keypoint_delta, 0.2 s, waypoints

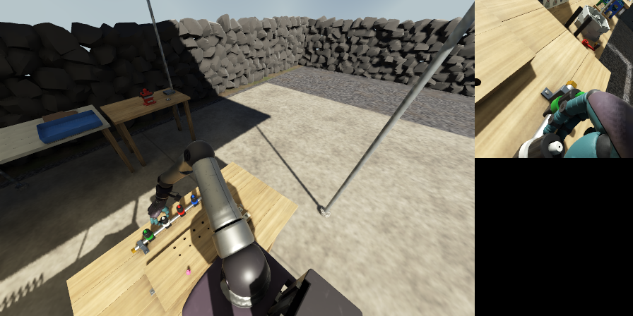R -396 819 404, 2 100 1, -56 3 -83, 27, tips 14 24 124, 24 66 125, 6 66 125, -10 40 66, -21 39 59. Base. Camera 887, 0 68 74, 100 0 0

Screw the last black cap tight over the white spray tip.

R500499501502501471499500527t504532489i498486496m499485494r500500498l501500497 B499501500
